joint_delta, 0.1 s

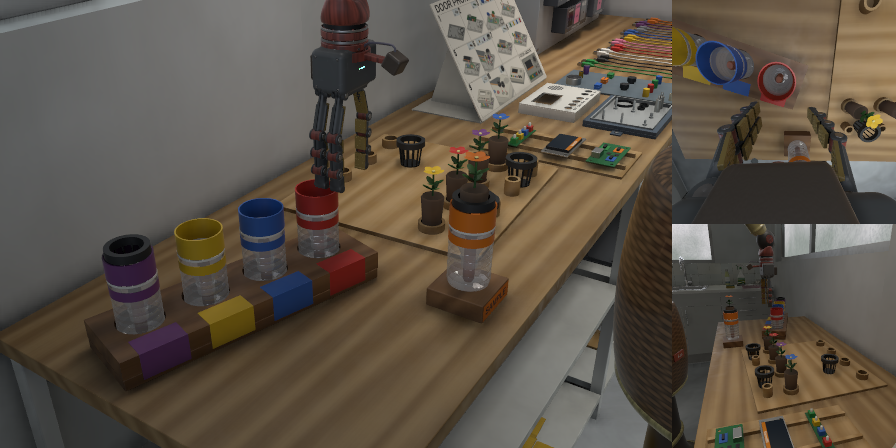R joints -37 17 31 91 1 40 15, 482 350 189, 0 1 -100, 37 -93 -1, 76. Torso joints 295. Base. Camera -304 927 614, 72 -51 -47, -59 -81 -3

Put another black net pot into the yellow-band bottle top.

R542461518549495476462500 B500500500
